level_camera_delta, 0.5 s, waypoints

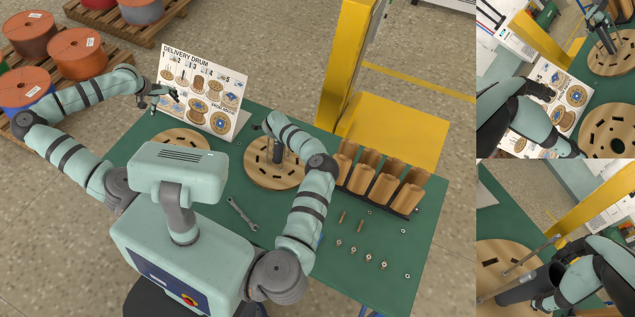R 143 1115 884, 1 100 0, 45 0 89, 54, tips 13 5 105, 18 73 106, 3 72 105. L -264 943 881, 0 100 0, -76 0 -64, 81, tips 13 10 103, 18 -89 104, 3 -90 105. Base. Camera 1289, -1 82 57, 100 1 0

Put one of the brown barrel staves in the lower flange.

R508442488500513501483t500510500i500490500m500495500 L500500500500500500500 B500500500
